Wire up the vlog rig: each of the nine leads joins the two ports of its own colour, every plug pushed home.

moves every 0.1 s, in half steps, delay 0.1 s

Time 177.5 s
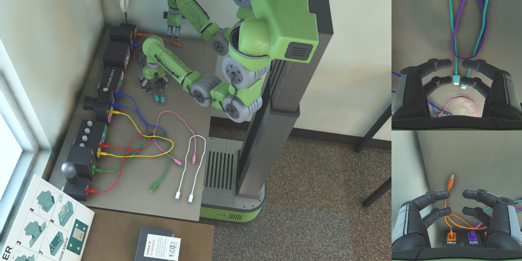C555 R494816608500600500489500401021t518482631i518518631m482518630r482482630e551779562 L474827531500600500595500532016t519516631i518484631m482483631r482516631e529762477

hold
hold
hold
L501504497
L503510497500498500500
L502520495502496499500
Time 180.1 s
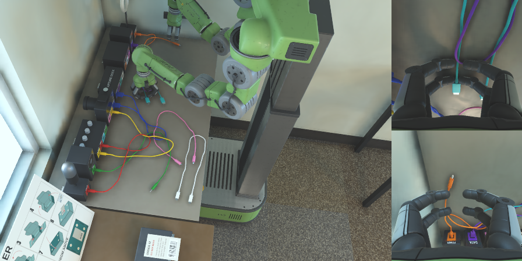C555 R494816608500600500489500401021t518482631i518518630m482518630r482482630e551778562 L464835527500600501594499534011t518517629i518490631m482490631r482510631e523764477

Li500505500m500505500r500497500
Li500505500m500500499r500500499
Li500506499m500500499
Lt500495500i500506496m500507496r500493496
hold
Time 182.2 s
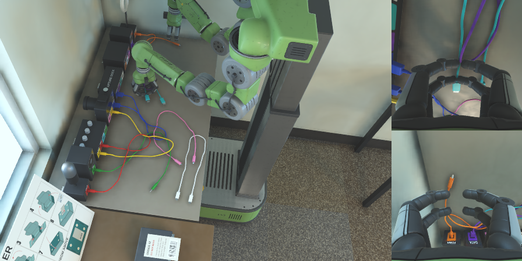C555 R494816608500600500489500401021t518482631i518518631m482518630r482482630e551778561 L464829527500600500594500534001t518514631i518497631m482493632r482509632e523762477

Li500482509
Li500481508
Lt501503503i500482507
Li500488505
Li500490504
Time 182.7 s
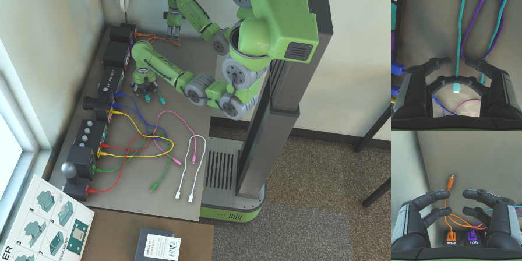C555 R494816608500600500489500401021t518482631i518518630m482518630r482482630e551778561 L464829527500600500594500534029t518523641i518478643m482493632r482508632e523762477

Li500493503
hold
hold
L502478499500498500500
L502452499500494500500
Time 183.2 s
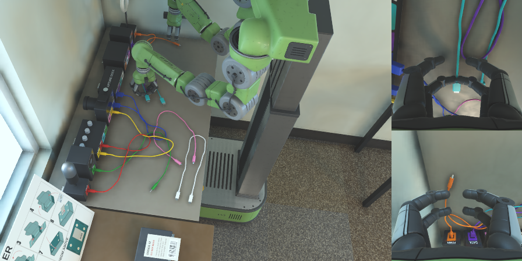C555 R494816608500600500489500401021t518482631i518518631m482518630r482482630e551779561 L464829527500600500594500534038t519523642i518469646m482493632r482508632e523762477

L501414502501478502500
L503390501500460500500
L502384505503436501500
L504398505506418504500
L506412504512412508500
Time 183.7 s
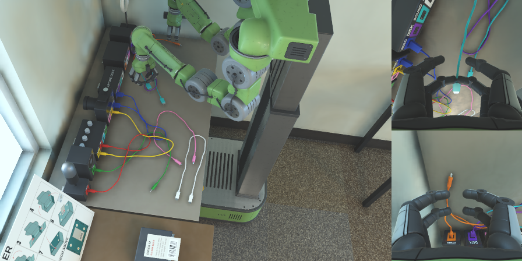C555 R494816608500600500489500401021t518482631i518518631m482518630r482482630e551778561 L464806528499600502577500564038t519523642i518469646m482493632r482508632e524755477

L508418503517412510500
L511422500521414508500
L513422499526416508500
L514422498529416507500
L517424499532418503500
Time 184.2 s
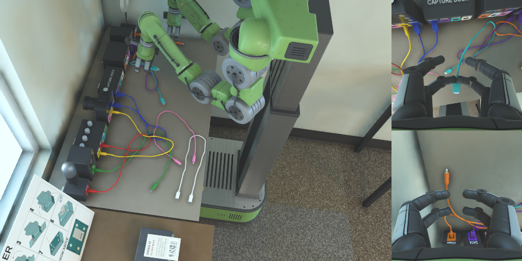C555 R494816608500600500489500401021t518482631i518518630m482518630r482482630e551778562 L466785529485598515511487599038t519523642i518469646m482493632r482508632e529756473

L520424500537418499500
L522420501540420497500
L526412504546424495500
L528402509550428495500
L533394516557434494500
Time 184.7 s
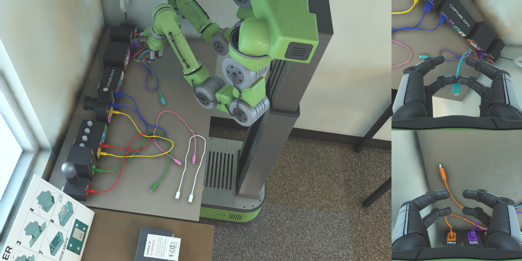C555 R494816608500600500489500401021t518482631i518518631m482518630r482482630e551778562 L471763530469589533447455572038t519523642i518469646m482493632r482508632e533760471

L535386519562438492500
L536384521567442488500e498502514
Re500500500 L537384523569446482500e494500520
L537386525572452479500
L536384528574458475500
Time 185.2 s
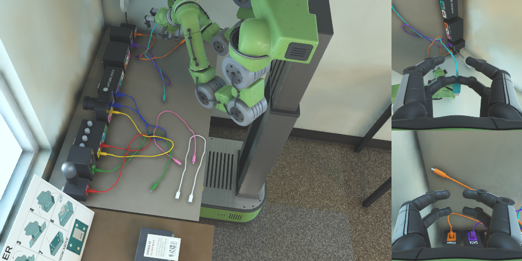C555 R494816608500600500489500401021t518482631i518518631m482518630r482482630e551778562 L479734537453567558419441503038t519523642i518469646m482493632r482508632e532761476

L537384529576464470500
L537382529577468466500
L537374529570476466500
L536364528560482467500
Re500502500 L534356522541492475500e486400552
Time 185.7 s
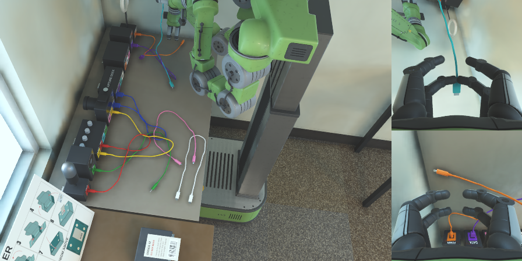C555 R494816608500600500489500401021t518482631i518518631m482518630r482482630e551778562 L488702545448537577415480452038t519523642i518469646m482493632r482508632e525753492

L532352517523500483500
L529360511509504491500
L525378506506504495500
Re500502500 L520424504e514430496
L514478502504502498500
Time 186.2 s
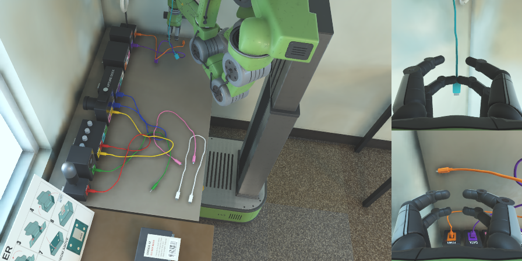C555 R494816608500600500489500401021t518482631i518518631m482518630r482482630e551779562 L495668550452531582414499449038t519523642i518469646m482493632r482508632e526724498

L512544501
L508588499502502499500
L503590497
L500564496
L501534497
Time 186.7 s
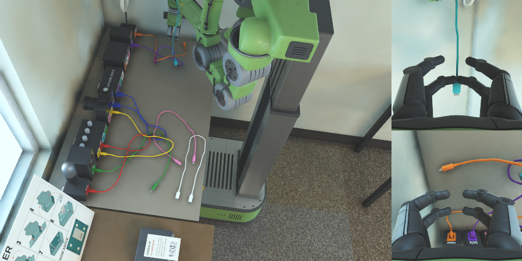C555 R494816608500600500489500401021t518482631i518518631m482518630r482482630e551779562 L496682550453530583413501450038t519523642i518469646m482493632r482508632e528741495

hold
hold
hold
hold
hold
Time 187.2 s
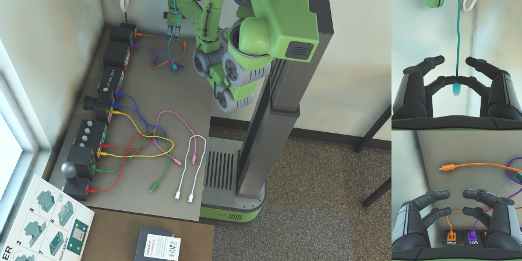C555 R494816608500600500489500401021t518482631i518518631m482518630r482482630e551779562 L496685551453531583413500450038t519523642i518469646m482493632r482508632e528742494

hold
L501518497
L498542495500498500500
L483578486497494499500
L467602475491490495500
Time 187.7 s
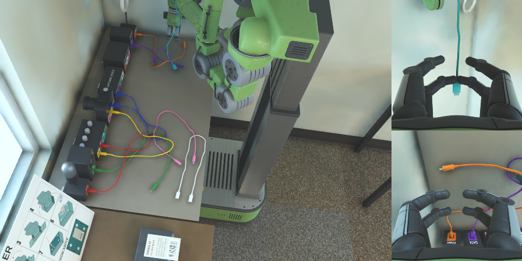C555 R494816608500600500489500401021t518482631i518518631m482518630r482482630e551779562 L495691550452531582414500450038t519523642i518469646m482493632r482508632e529750492

L445610455483482490500
L430604437478476486500
L423596427475472483500
L424592422474472481500
L428590418473470479500
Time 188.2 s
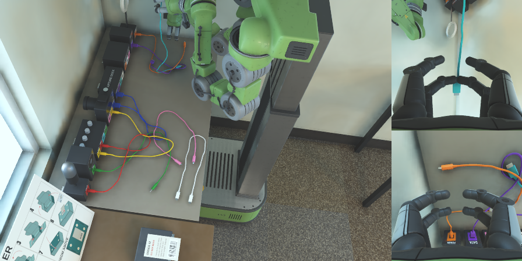C555 R494816608500600500489500401021t518482631i518518631m482518630r482482630e551779562 L479718536443549566424500435038t519523642i518469646m482493632r482508632e529761478

L430590413474470476500
L436590410478470475500
L441590408480472474500
L447592405480472474500
L450590402479470472500
